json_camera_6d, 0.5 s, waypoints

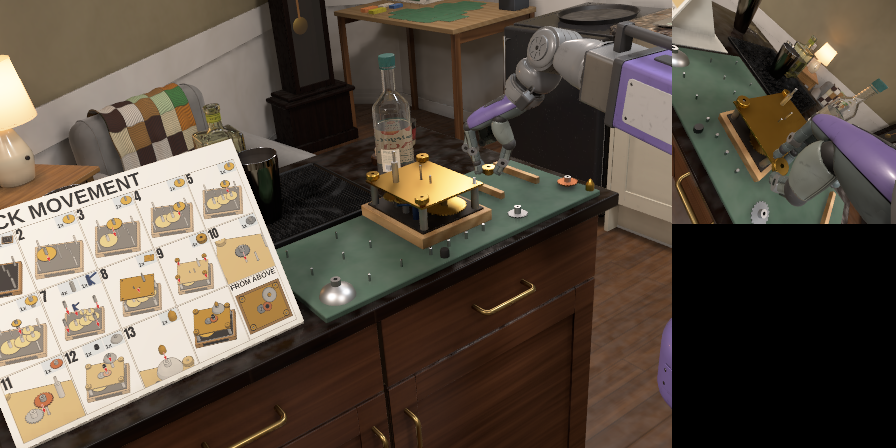R 263 -101 1191, 13 88 45, -81 -17 56, 17, tips 14 29 122, 24 60 122, 6 63 123, -8 29 64, -17 31 56. Base. Camera 599, -12 -89 -45
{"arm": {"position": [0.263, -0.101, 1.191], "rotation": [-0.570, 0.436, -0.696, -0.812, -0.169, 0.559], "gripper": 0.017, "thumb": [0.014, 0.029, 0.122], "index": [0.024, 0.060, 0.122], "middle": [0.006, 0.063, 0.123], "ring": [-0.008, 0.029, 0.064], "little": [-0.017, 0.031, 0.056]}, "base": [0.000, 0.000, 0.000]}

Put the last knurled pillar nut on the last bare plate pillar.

{"arm": {"position": [0.255, -0.102, 1.197], "rotation": [-0.230, 0.464, -0.855, -0.965, 0.005, 0.262], "gripper": 0.003, "thumb": [0.015, 0.038, 0.119], "index": [0.023, 0.056, 0.121], "middle": [0.006, 0.058, 0.121], "ring": [-0.008, 0.028, 0.063], "little": [-0.016, 0.031, 0.057]}, "base": [0.000, -0.001, 0.000]}
